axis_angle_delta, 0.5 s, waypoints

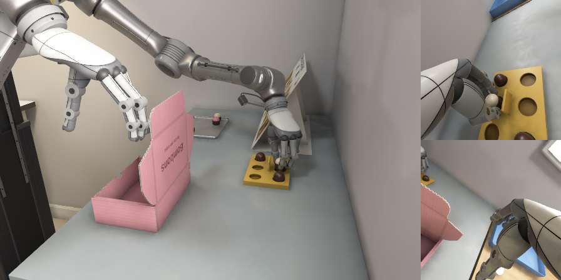R 491 -277 268, 0 0 -100, 100 0 0, 104, tips 9 -10 133, 25 112 135, 7 113 135, -11 113 131. L 746 133 36, 2 -3 -100, -57 82 -3, 23, tips 15 -29 134, 25 -67 136, 6 -69 135, -11 -47 60. Base. Camera 773 -688 431, -25 89 -38, 97 26 -2

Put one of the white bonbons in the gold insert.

right position: 0.0 0.0 0.0; rotation: -1.00 0.00 0.00 0.2
left position: 0.0 0.0 -0.7; rotation: 0.30 -0.95 0.08 0.1; gripper: 2.7; thumb: 0.0 0.2 0.0; index: 0.0 -0.2 0.0; middle: 0.0 -0.2 0.0; ring: 0.0 0.1 0.0
base: 0.0 0.0 0.0
